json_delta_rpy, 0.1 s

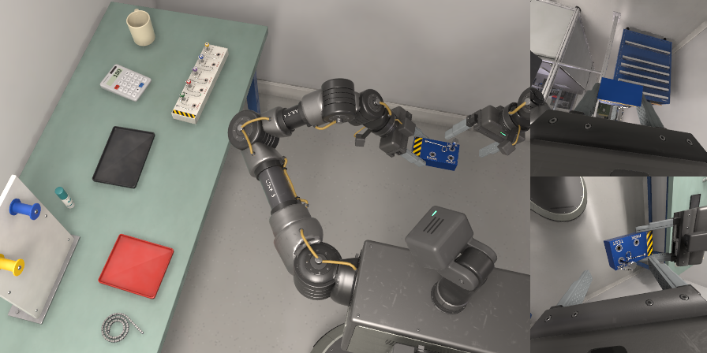R 469 -21 316, -3 52 -86, -5 85 52, 99. L 455 76 269, 0 -77 -64, 100 0 0, 60. Camera -329 208 1489, 45 16 -88, 25 -97 -5

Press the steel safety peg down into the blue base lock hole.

{"right": {"position": {"x": 0.8, "y": 0.2, "z": -4.2}, "rotation": {"roll": 6.1, "pitch": 0.5, "yaw": 1.7}}, "left": {"grip": 0.45}}
